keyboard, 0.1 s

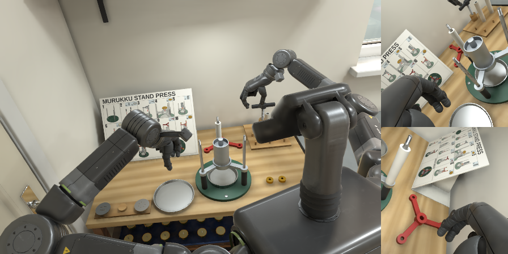R 202 585 948, -1 100 1, -97 -1 24, 35, tips 15 22 124, 24 72 125, 6 72 125, -10 40 66, -21 39 60. L -116 537 596, 0 100 0, -24 0 -97, 44, tips 15 -17 124, 23 -76 125, 6 -76 125, -10 -40 66, -22 -39 59. Base. Camera 794, -6 58 82, 99 11 0

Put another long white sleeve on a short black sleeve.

R> d17 f9 w9 k1 x1
